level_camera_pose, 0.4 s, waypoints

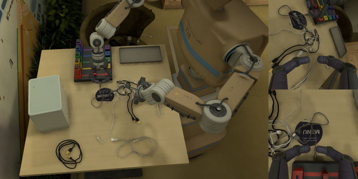R -162 1073 788, 3 91 -40, -100 0 -6, 12, tips 0 -14 130, 0 14 131. L 26 992 688, -22 77 60, 27 -54 79, 17, tips 0 17 130, 0 -16 130. Base. Camera 1124, 1 82 57, 100 -1 0
R459768447503591460400500494012t500500500i500500500 L506748422478577560527446579017t500500500i500500500 B500500500

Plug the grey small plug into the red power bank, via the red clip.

R457771446502591459400500494011 L506748422478576560528446579017
